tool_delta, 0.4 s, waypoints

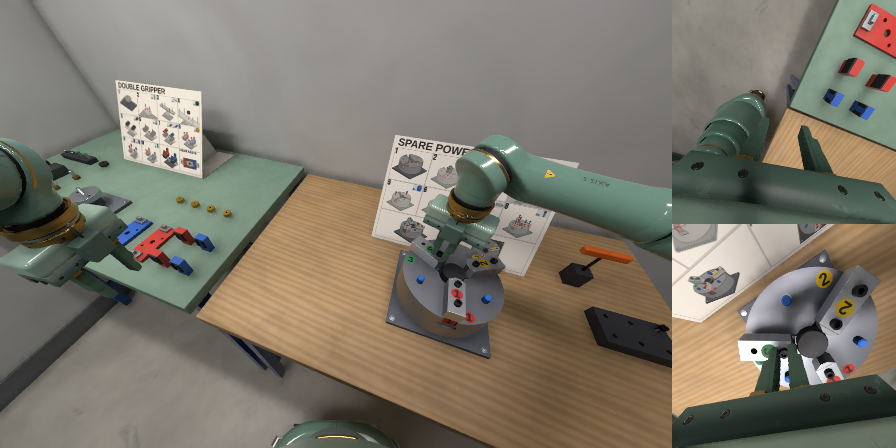R 229 393 293, 0 100 1, 78 1 -63, 12. L -373 343 200, 0 100 -1, 18 1 98, 42. Base. Camera 539, 0 72 69, 100 0 0

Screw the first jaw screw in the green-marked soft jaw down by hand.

R500500500499501610488 L500500500 B500500500
